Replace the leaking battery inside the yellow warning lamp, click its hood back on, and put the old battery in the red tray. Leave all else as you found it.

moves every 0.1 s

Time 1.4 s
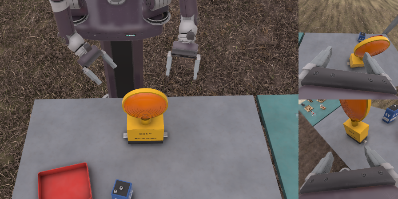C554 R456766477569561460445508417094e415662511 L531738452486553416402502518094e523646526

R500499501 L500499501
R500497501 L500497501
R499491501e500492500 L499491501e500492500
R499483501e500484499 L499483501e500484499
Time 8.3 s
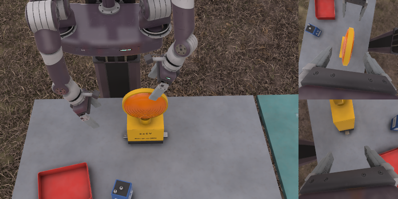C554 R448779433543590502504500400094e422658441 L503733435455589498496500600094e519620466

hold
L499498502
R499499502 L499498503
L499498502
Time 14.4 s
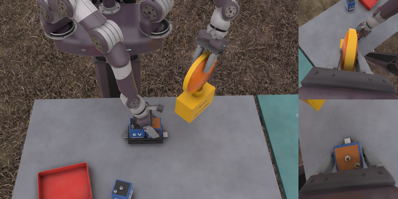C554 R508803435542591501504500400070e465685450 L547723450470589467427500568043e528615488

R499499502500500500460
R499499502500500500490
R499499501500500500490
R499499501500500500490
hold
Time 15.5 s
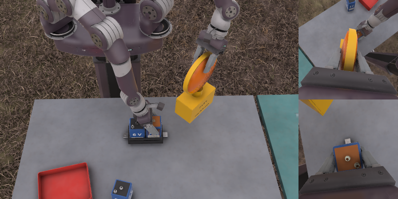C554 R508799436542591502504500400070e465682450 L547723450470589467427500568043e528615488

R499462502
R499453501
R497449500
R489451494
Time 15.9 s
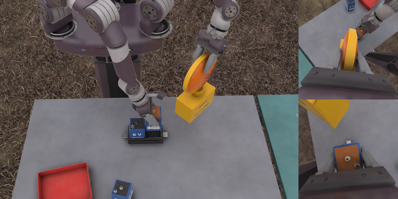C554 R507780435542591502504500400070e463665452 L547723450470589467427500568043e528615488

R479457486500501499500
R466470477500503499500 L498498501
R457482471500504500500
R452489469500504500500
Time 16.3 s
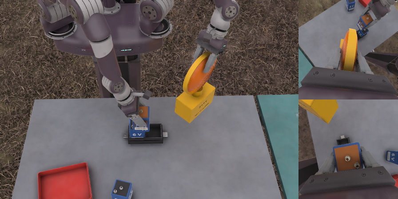C554 R493770425542591500500500400070e453654447 L547723450470589467427500568043e528615488

R451489468500504500500
R451490468499504500500
R451492468499504500500
R451495468499504500500
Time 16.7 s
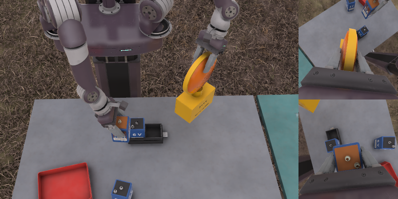C554 R474767410543590498495500400070e439651438 L547723450470589467427500568043e529615488

R451499468500504501500
R451505468500504501500
R451510468499504500500
R452514469499504500500
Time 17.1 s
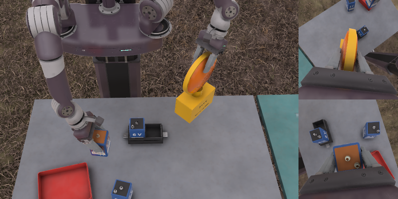C554 R455770396543590496489500401070e426654430 L547723450470589467427500568043e529615488

R453518471499504500500
R454521471499504500500
R455522471499504501500
R455523471500504501500
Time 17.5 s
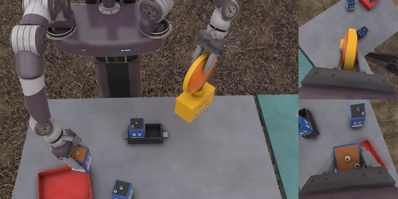C554 R437780383542590494484500401070e413666422 L547723450470589467427500568043e529615488

R456522472499504500500
R459520475499504500500
R465516479499504501500
R474511484
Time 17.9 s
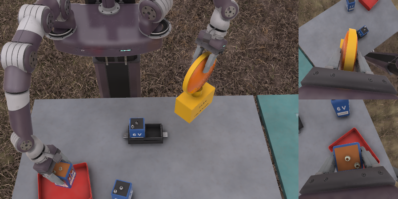C554 R422789373542591492479500402070e403679418 L546723450470589467427500568043e529615488

R482507489499502500500
R491502495
hold
hold
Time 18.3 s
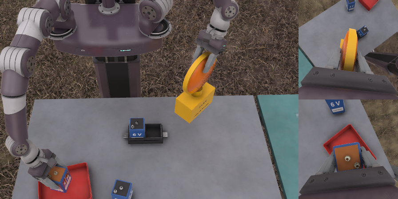C554 R419791370542590491478500402070e401684418 L547723450470589467427500568043e529615488

R499497501
R499498501
R499506501
R499514501
R499520502
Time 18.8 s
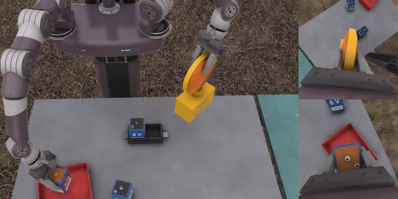C554 R419795370542590491478500402070e401687418 L547723450470589467427500568043e529615488

R499521501
R500519501
R500513501
R499507502
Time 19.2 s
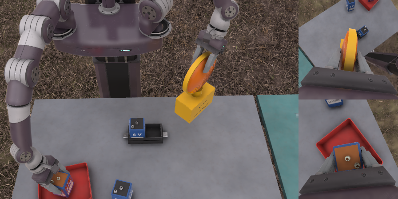C554 R419803370542590491478500402070e401696418 L547723450470589467427500568043e529615488

R499504502500500500524
hold
R500502501
hold
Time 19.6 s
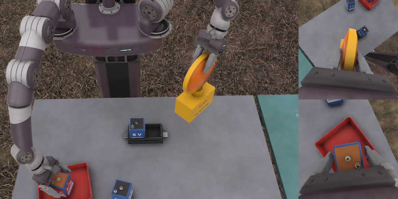C554 R419805370542590491478500402094e401698418 L547723451470589467427500568043e529615488

hold
hold
hold
R495491503
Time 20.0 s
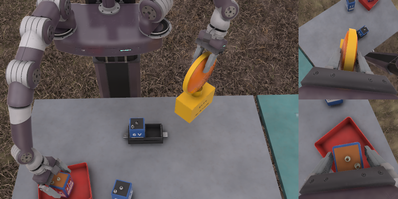C554 R419805370542590491478500402094e401698418 L547723450470589467427500568043e529615488

R491481504
R486469504
R486463505
R502463503
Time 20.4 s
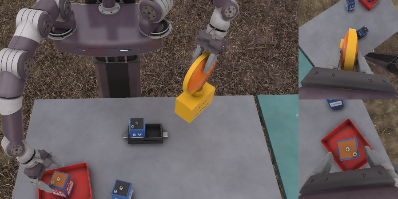C554 R414792371542590490478499402094e397686418 L547723450470589467427500568043e529615488

R523469500500500499500
R541480496
R552490493500500498500
R556496492
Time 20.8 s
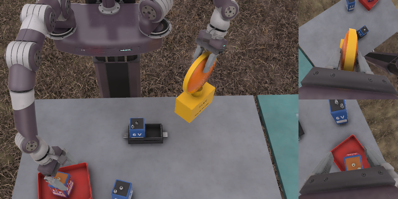C554 R432785370543590490478500402094e407678418 L547723450470589467427500568043e529615488

R556497492500500498500
R556497492499500498500
R555497493499501498500
R550498494499501498500
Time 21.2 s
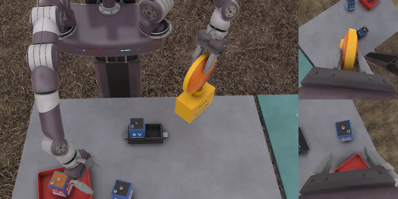C554 R456784367544589490477500403094e421680418 L547723450470589467427500568043e529615488

R543499494
R531499495
R520499497500500498500
R509499500
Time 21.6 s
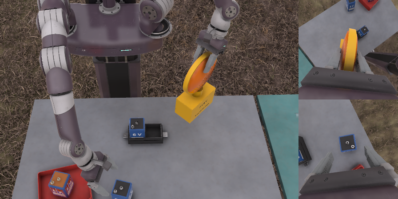C554 R468785365546588490477501403094e430684419 L547723450470589467427500568043e529615488

hold
R499498501499500500500
hold
hold
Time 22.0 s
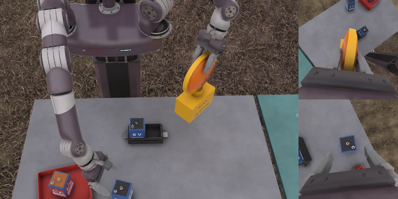C554 R468784365546588489477500403094e430684419 L547723450470589467427500568043e529615488

R503507500
R507515498
R511524498
R514528497
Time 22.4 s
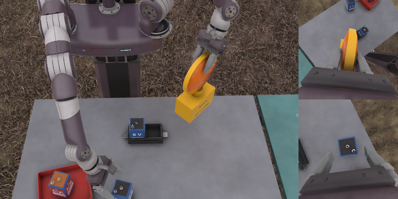C554 R472792364546588490477500403094e432691419 L547723450470589467427500568043e529615488

R515530497
R514527497
R511521498
R507514499499501499460
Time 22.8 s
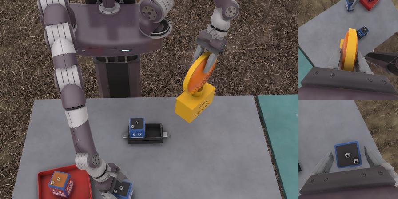C554 R478802363546588490477500403094e435708421 L547723450470589467427500568043e528615488

R504508500499501499460
R501503500499500500460
R500502501500500500490
R500502501500500500490
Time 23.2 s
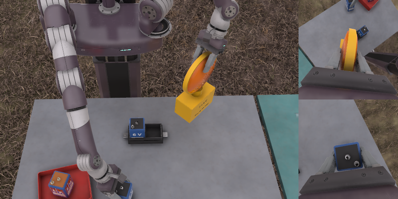C554 R479804363546588490477500403070e435712422 L547723451470589467427500568043e529615488

R500502501499500500490
hold
hold
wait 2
R500493501
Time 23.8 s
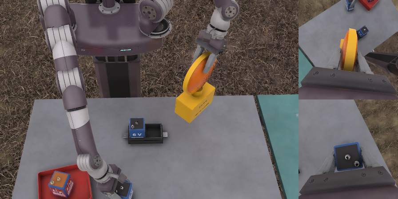C554 R479804363546588490477500403070e435712422 L547723450470589467427500568043e529615488

R500483503
R504469510500499500500
R508460522500497500500
R512456533500496500500
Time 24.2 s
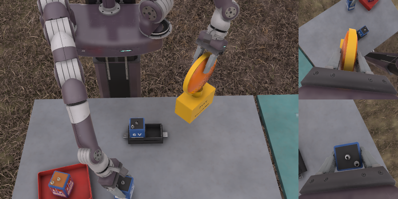C554 R481794366546588489479500402070e438695421 L547723450470589467427500568043e528615488

R514456539500495499500
R516458541501495499500
R517459542501495500500e513450514 Le500501499
R518461543501494500500e514454518
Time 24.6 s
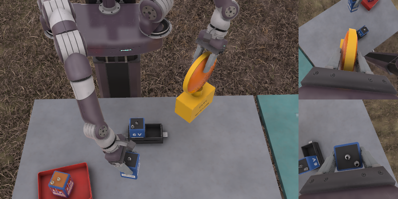C554 R487778383546588492484500401070e443671426 L547723450470589467427500568043e528615488

R518465545500494499500e513460521
R519472548500494499500e514467523
R521479551501494499500e516474524
R522488554501494499500e518483524
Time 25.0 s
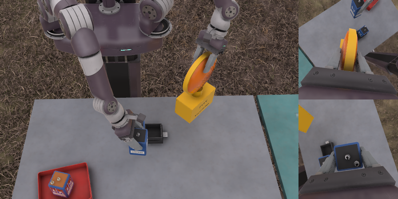C554 R495767402547588496493500400070e448657436 L547723450470589467427500568043e529615488

R522496554501494499500
R522503554500494500500
R521508552500495500500
R518511548501495499500
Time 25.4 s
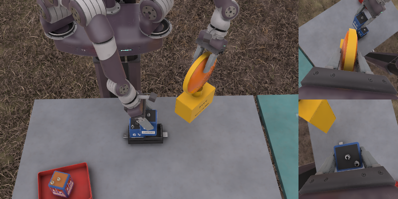C554 R504769424547588500500500400070e456655447 L547723450470589467427500568043e528615488

R514511539501496499500
R509512525
R503512511
R499507504
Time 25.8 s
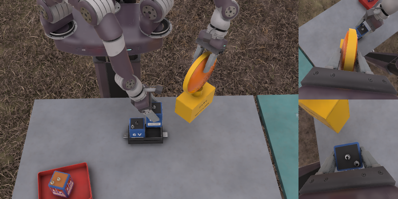C554 R508775436547588502504500400070e460660452 L547723451470589467427500568043e528615488

hold
hold
R499498501
R499500501
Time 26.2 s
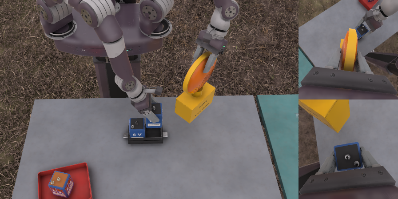C554 R508776435547588502504501400070e460660452 L547723450470589467427500568043e528615488

R499508501
R499518501499499499500
R498527501
R498531501
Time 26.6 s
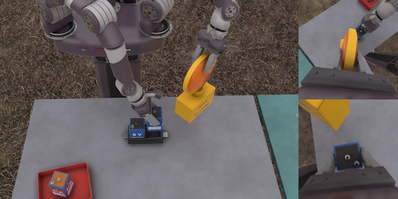C554 R508783435548588502505500400070e461668451 L547723450470589467427500568043e528615488

R498528501
R498522501
R498518502
R498517502
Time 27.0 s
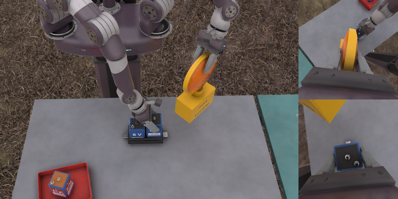C554 R508794435548588502504500400070e462678450 L547723450470589467427500568043e528615488

R499519501
R499516500
R499510500
R499506501500500500524
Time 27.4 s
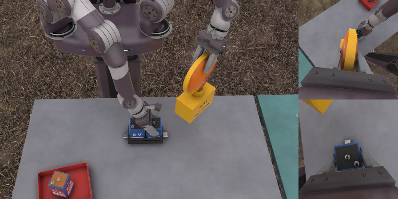C554 R508802435548588502504500400070e463685449 L547723450470589467427500568043e528615488

R499502501
hold
R499500501
hold
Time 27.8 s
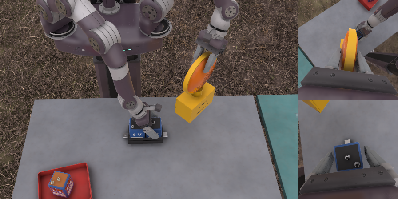C554 R508803435548588502504500400094e463686449 L547723450470589467427500568043e528615488

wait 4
R498499501
hold
hold
hold
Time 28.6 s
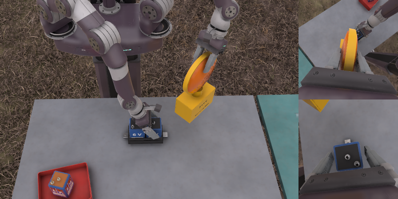C554 R508803435548588502504500400094e463686449 L547723450470589467427500568043e528615488

R495492501
R490483501
R485473501
R480467501 L497497501
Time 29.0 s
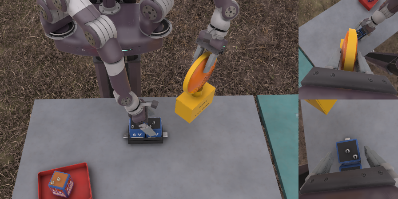C554 R504795435548588502504500400094e461680449 L547723450470589467427500568043e528615488

R471465501 L492497498500503500500
R462468501500500501500 L485498494500506500500
R453478501 L475498489500510500500
R448488501501500502500 L467497485500514500500
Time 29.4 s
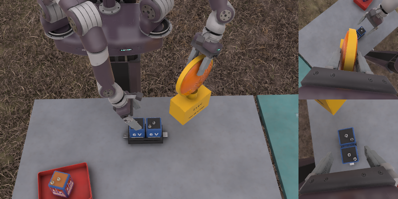C554 R487784435547588501504499400094e450666448 L540723447467590471435500576043e526615487

R445494500e469487488 L461497482500517500500
R445495500500499503500e468489488 L457498481500519500500e496498492
R445495500e465490490 L455498484500519500500e494501492
R446495501500500503500 L454498488500519501500e486502490
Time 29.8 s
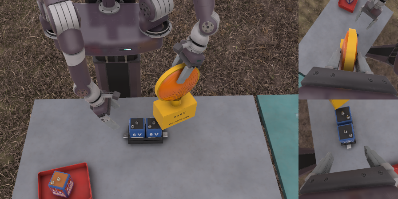C554 R465781433545589502505500400094e436661443 L522723438460590482457500590043e522615481

R451495501 L453497492499519501500e485501491
R459496502500500502500 L452497496499519500500e485500492
R469497501 L451497498500519500500
R480498501 L454499499500519501500
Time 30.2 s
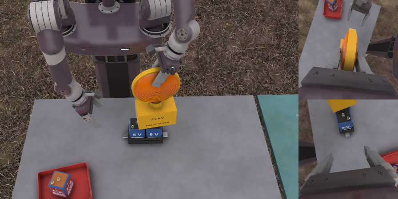C554 R450780433544590502504500400094e423659441 L503723436457590493484500599043e515615477

R490499501 L466509500500514501500
R496499501500500501500 L479521501500509501500
L491530502
L498533502500501500500
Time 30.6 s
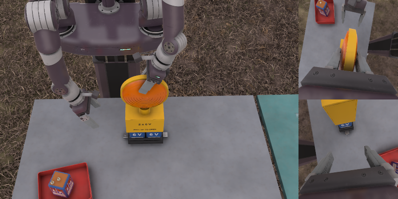C554 R448779433543590502504500400094e421658440 L495733435455589498496500600043e514619468

R501500501 L501527502
L501518502
L500509502
R499499502
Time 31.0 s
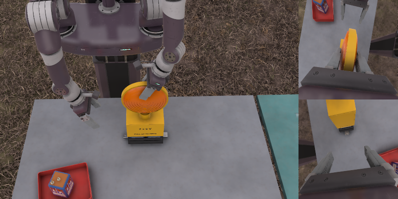C554 R448780433543590502504500400094e422658440 L495740435456590498496500600043e515624461

L500498502
hold
hold
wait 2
R501499500
